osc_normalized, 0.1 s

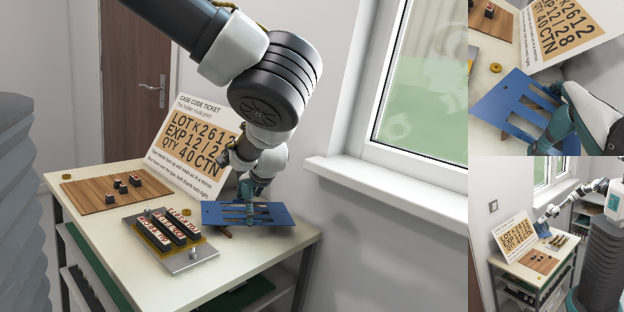R 288 -578 42, -1 0 -100, 99 -11 -1, 96, tips 15 -21 119, 21 114 119, 4 114 121, -12 114 118, -28 106 101. Base. Camera -436 -324 458, 91 -26 -33, -24 -97 11

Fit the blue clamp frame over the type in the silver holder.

[-0.007, 0.016, 0.014, 0.001, 0.000, -0.070, -1.00, 0.000, 0.000, 0.000, 0.000, 0.000, 0.000, 0.000, 0.000, 0.000, 0.000, 0.000, 0.000, 0.000, 0.000, 0.000, 0.000, 0.000, 0.000]
